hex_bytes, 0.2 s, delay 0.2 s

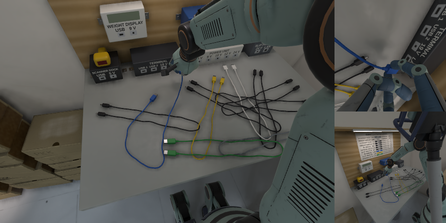R 57 450 501, -7 88 46, -10 -47 88, 20, tips 0 28 102, 13 1 145, -13 2 145. Base. Head -15 56. Camera 1371, 0 83 56, 100 0 0

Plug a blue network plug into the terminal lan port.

7D082F81A7EF8227BEF5F800800800800800800800800800800800800800800
